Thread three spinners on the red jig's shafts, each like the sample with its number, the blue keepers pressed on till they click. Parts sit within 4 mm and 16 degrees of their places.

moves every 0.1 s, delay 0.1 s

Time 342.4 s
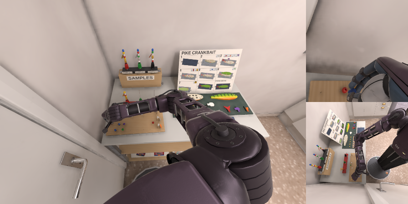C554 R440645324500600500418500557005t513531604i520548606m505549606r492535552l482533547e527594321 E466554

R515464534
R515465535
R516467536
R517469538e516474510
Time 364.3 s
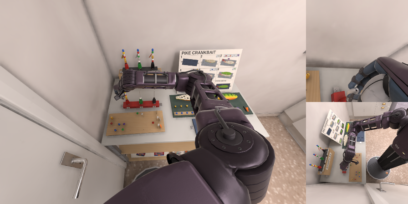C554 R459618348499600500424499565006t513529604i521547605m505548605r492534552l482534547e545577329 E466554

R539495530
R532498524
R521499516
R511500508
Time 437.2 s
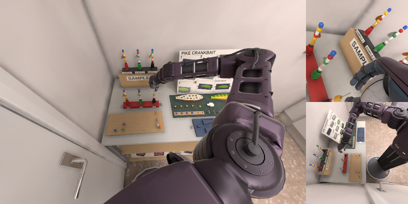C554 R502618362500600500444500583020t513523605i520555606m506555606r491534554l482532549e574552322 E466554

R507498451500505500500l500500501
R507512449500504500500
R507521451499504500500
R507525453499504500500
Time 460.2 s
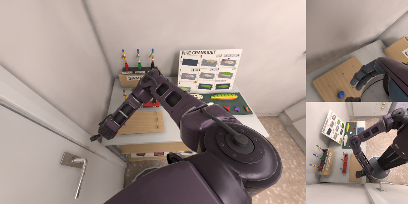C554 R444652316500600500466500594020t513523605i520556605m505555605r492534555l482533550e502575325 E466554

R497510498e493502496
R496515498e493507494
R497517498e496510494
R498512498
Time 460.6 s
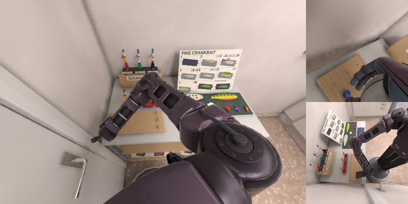C554 R443658316501600500466500594020t513523605i520556605m505555605r492534555l482533550e500576324 E466554

R499506499
R500503499
hold
hold
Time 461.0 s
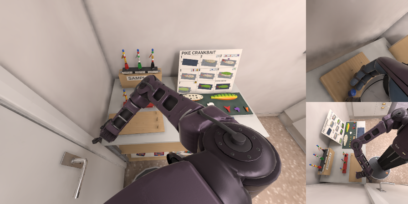C554 R443660316500600500466500594020t513523605i520556605m505555605r492534555l482533550e499579322 E466554

R500499499
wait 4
Rt500506500i500495500m500496500
hold
Rt500506500i500495500m500496500
Rt500505500i500495500m500495500
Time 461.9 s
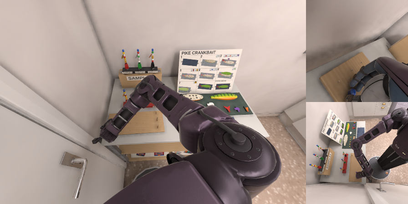C554 R443660316500600500466500594011t513528605i520552605m505552605r492534555l482533550e499579323 E466554

Ri500496500
Rt500505498i500498499m500499499
Rm500500499r500500498l500500499
Rt500507498i499497499m500498499l500500498
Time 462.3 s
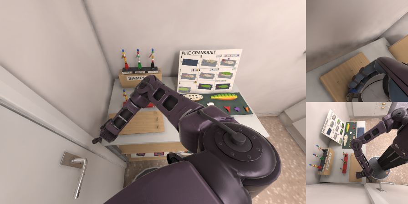C554 R443660316500600500466500594006t513530605i520549605m505550605r492534555l482533550e499579323 E466554

R500499498t500505499r500500497
Rm500496499l501501498
R500495499
R500490499
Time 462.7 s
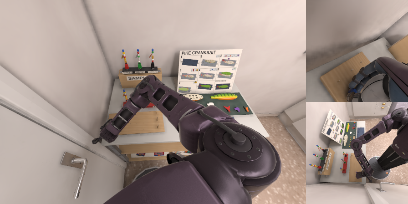C554 R443660315500600500466500594006t513531605i520549605m505549605r492534552l482533547e499578323 E466554

R501482495
R502470487e497479507
R509463489500499500500e494461510
R523462502e502445515
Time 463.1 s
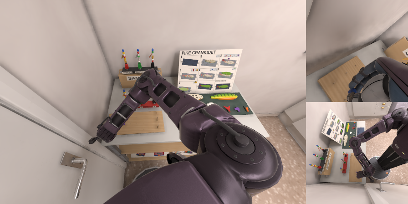C554 R444650312500600500465500594006t513530605i520548605m505549605r492534552l482534547e499573325 E466554

R534464517500499500500e519446518
R539468526500499500500e535456518
R540471529500499499500
R540472531500499499500
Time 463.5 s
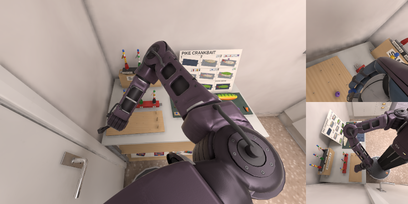C554 R458636321499600500464499593006t513530605i520548605m505549605r492534552l482534547e507553332 E466554

R539473531500498499500
R538474531e565481503
R538477532500499500500e571493497
R538479534500499500500e572504490
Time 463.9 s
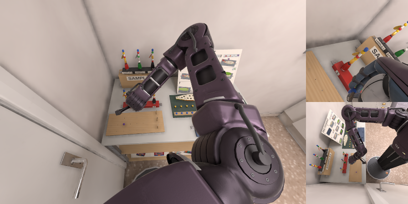C554 R475624335500600500462500592006t513530605i520548605m505549605r492534552l482534547e532542335 E466554

R538482537500498500500e571510484
R537486538e559511481
R536491539500499499500e546510481
R532496539e536510483
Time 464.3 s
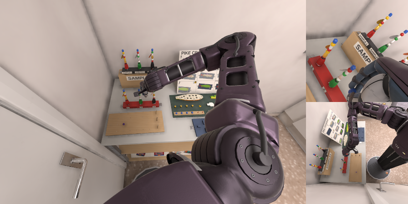C554 R491617351500600500460500592006t513530605i520548605m505549605r492534552l482534547e560545330 E466554

R526500533501499500500t501506498r500500499e524506487
R517500522501499500500
R509499512
R503499504
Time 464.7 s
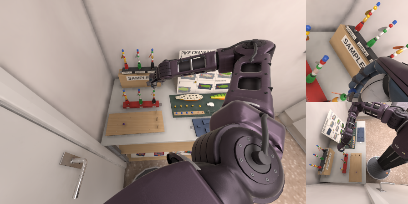C554 R501617364500600500458500591005t513531605i520548605m505549605r492534551l482534547e571547324 E466554

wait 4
R499500499
hold
R499500498
hold
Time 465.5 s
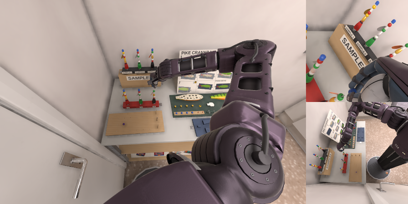C554 R502617365500600500458500591005t513531605i520548605m505549605r492534551l482534547e572547324 E466554

hold
R499505499
R498510499500499500500
R498509499
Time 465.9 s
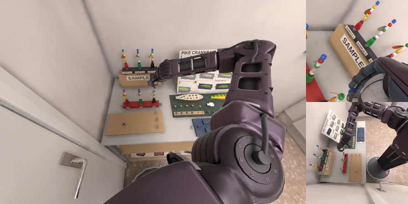C554 R502618364500600500458500591005t513531605i520548605m505549605r492534551l482534547e571548324 E466554

R499507499
R499505499
R499505499
R500504499
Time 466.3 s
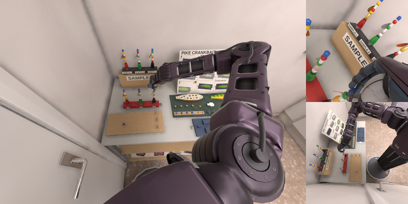C554 R501621364500600500458500591005t513531605i520548605m505549605r492534551l482534547e570549325 E466554

R501502500
hold
hold
Rt500504499i500498499m500499500
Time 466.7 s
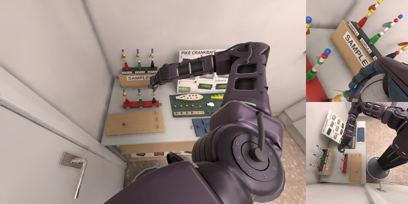C554 R501622365500600500457500591005t513530605i520548605m505549605r492534551l482534547e570549325 E466554

Rt500501500i500499500
Rt500499500i500501500m500501500
Rt500497500i500504500m500503500
R499500499t500495500i500506500m500506500
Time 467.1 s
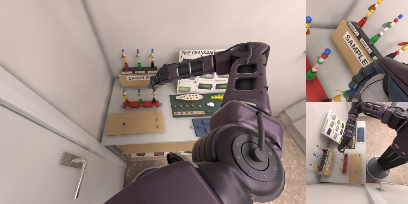C554 R502622365500600500458500591007t513529605i520549606m506549605r492534551l482534547e570549325 E466554

Rt500494500i500506500m500506500r500500502l500500501
Rm500504500l500499502
Rt500498500r500500503
Rl500499502
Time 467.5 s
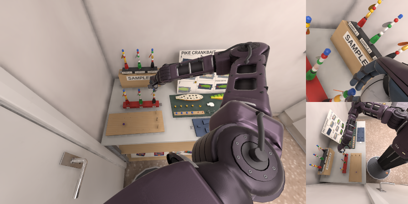C554 R501622365500600500458500591019t513524605i520555605m506555605r492534553l482534548e570549325 E466554

Rr500500502
R499499499500500501500l500500501
R495499497498500504500
R491499494496500508500
R489499488495500510500
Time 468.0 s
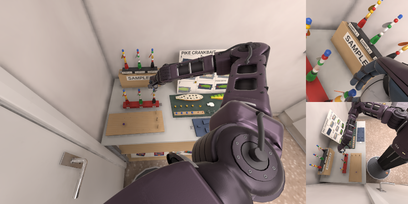C554 R501622364497600499458500591020t513523605i520555605m506555605r492534555l482533550e570550325 E466554

R489500483495500511500
R493504485496500511500
R498509489496500510500
R500509494497500506500
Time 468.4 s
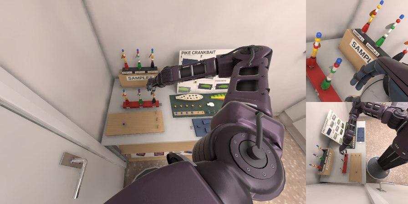C554 R496623359482598492458500591020t513523605i520556605m506555605r492534555l482533550e573551323 E466554

R500507498
R499505499
R499505499
R499506499
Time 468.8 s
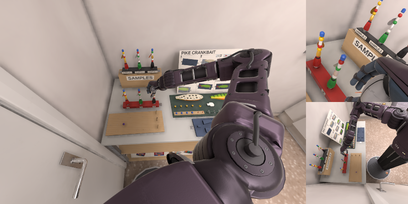C554 R496626357477597489458500591020t513523605i520556605m506555605r492534555l482533550e574553323 E466554

R499508499
R500510499
R500512498r499500501
hold
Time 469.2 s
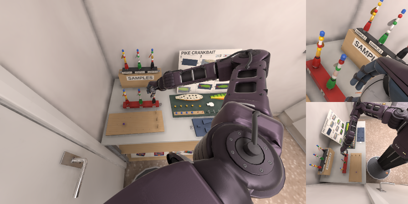C554 R496627358477597491457498590020t513523605i520556605m506555605r492534555l482533550e573554324 E466554

hold
R499511499
hold
hold
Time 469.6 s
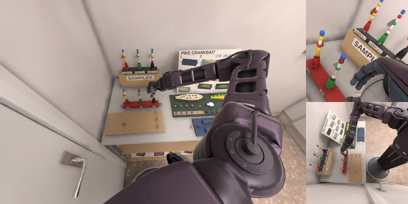C554 R496627358477597492458498591020t513523605i520556605m506555605r491534555l482533550e573554324 E466554

R499505498
R499499499r501500501
R498490502499500498500e500491501
R499483505502500494500r501500500
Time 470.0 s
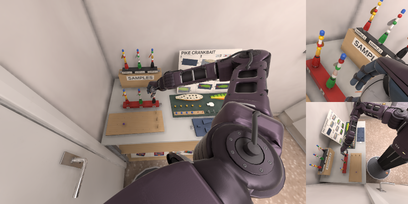C554 R496626358477597490458499591020t513523605i520556605m506555605r491534556l482533550e574553323 E466554

R503488510504500490500
R507497515504500488500r500500499
R509501514505500488500
R509502508505500490500
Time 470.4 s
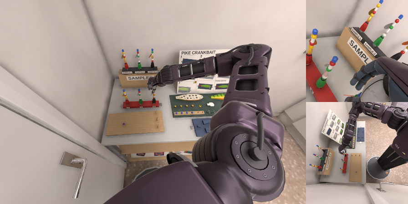C554 R498623362490599495458500591020t513523605i520556605m506555605r492534556l482533550e571550325 E466554

R506501503503500494500
hold
R499499499501500499500
hold
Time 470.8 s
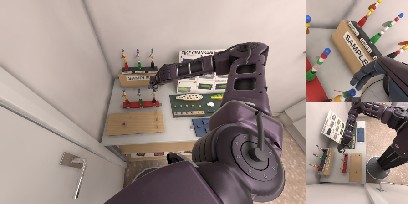C554 R501623365500600500458500591020t513523605i520556605m506555605r492534555l482533550e570550325 E466554

hold
R500500498t499506500i500494500m500495500
hold
Rt500506500i500494500m500495500
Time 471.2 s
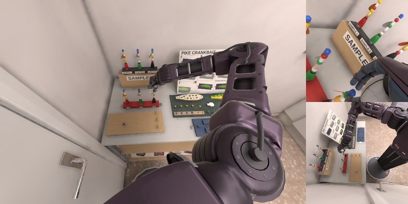C554 R501623365500600500458500591018t513524605i520555606m506555605r492534555l482533550e570550325 E466554

Rt500505500i500495500m500495500
Rt501505498i500498499m500499499
R499500500r500500498l500500498
Rt500507498i499497499m500498499
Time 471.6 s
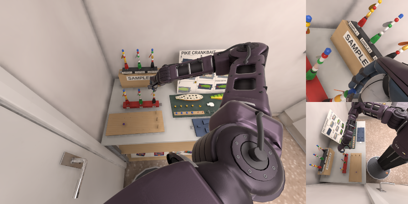C554 R501623365500600500458500591007t513529605i520548606m506549605r492534555l482533550e570550325 E466554

R499499500r500500497
R499497500l500501498
R499497500
R499497500r500501499
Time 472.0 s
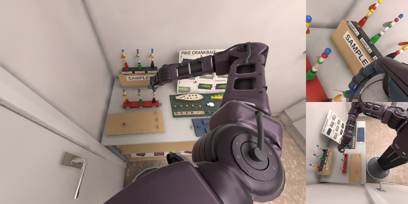C554 R501623365500600500458500591006t512529605i520548606m506548605r492534553l482533548e570550325 E466554

hold
hold
hold
R499498499t500504499i500499500
R499497499t500501500i500501500m500501500
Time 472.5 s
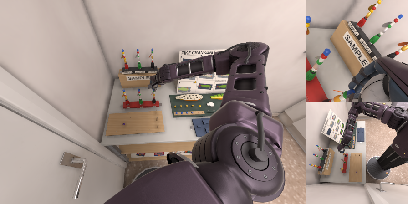C554 R501622365500600500458500591006t512529605i520548605m506548604r492535552l482534547e570550325 E466554

R499495499t500498500i500502500m500502500
R500493499500498500500t500496500i500504500m500505500
R502485495500494500500t500490499i500511500m500511500r500500501l500500501
R505476489500491500500t500487500i500514500m500513501r500500502
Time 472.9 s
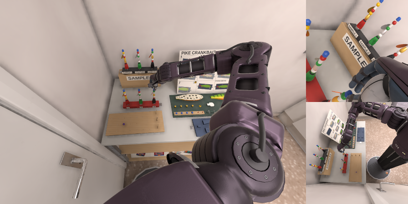C554 R502620365500600500456500590012t512526605i520550606m506551604r492535552l482534547e571549325 E466554

R513474475500490500500r500499502
R520477461500490500500t501495500m500506501r500499502l500500501
R525484453499489500500r500499502l501499502
R526492450499489500500
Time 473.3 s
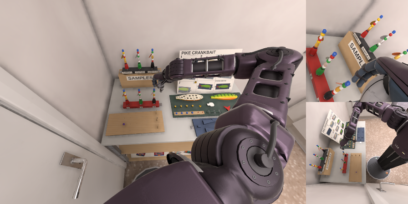C554 R508610353500600501443499582035t512515605i520563606m506562605r492534554l482534548e582548316 E466554

R525496452499489499500
R522499457499489499500l500500501e529517455
R516500468499489500500e522513462
R509500480499491500500e513507475
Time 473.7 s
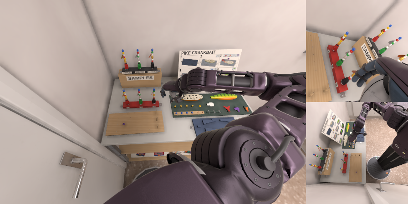C554 R519608334500600501430499572035t513516605i520563606m506563606r492533555l482533550e597555298 E466554

R504501491499495499500e506503488
R500501498500498500500
hold
hold
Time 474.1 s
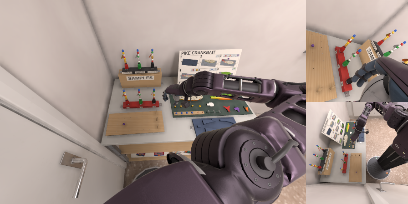C554 R521608331499600501425499567035t513515605i520563606m506563606r492533555l482533550e601557291 E466554

hold
hold
hold
hold
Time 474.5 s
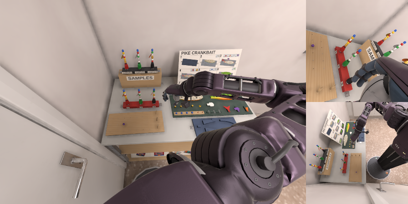C554 R521608331499600500425499567035t513515605i520563606m506563606r492533555l482533550e601557291 E466554

hold
hold
hold
hold
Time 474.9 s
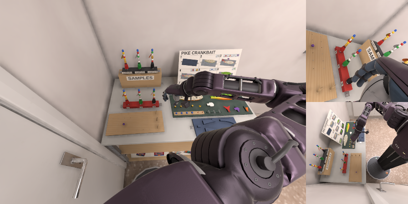C554 R521608331500600500425499567035t513515605i520563606m506563606r492533555l482533550e601557291 E466554

done
